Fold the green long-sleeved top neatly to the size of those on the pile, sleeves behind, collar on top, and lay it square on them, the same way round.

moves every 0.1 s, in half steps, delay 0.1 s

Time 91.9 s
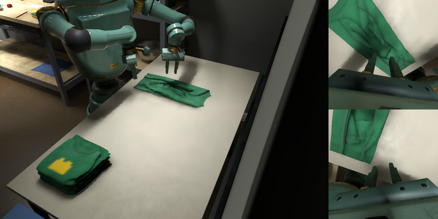C539 R462663514511599495518493402033e421589458 L509662525493600503401493490035e534620591

R469490472502476505500 L478488502497538496500
R471490473500476504500 L478488504497540496500
R470490475500476504500 L478488502499538497500
R472490476502476505500 L477488501498538499500
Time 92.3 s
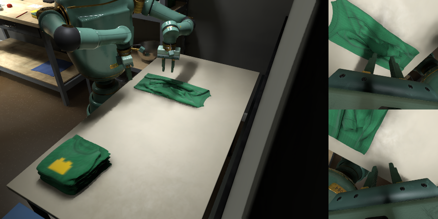C539 R456661508508600497535494406033e414585453 L504660525496600502402496518035e534620589

R473492474501478507500 L477488501498540499500
R474492473499478506500 L475490500498540499500e495508488
R473492474500476504500 L477490501499538497500e494508486
R473492474502476505500 L474490502497538496500
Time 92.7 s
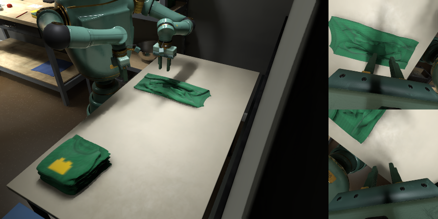C539 R450659503504600499550497414033e407582449 L499657526497600502411497545035e533620587

R476492473502476505500 L473490499496540498500
R476494473500476504500 L475492500498540499500
R479494475500478504500 L477494501499536497500
R485496485 L484496500499522497500
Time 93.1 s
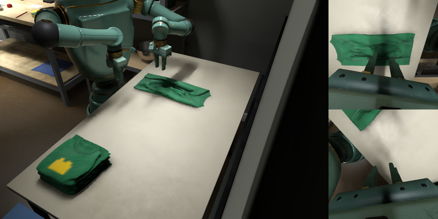C539 R445658497501600500565499424033e400579447 L494656526499600500427499569035e532621584

R496498495499496502500
L500498500500502500500
R502498501500500500500
hold
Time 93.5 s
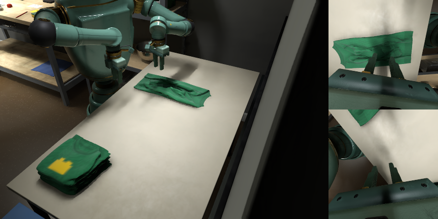C539 R444658496500600500568500427033e398578446 L493655526500600500433500574035e532621582

B500500501
L499500502 B500501509
R499500502 B500503524
B500506541
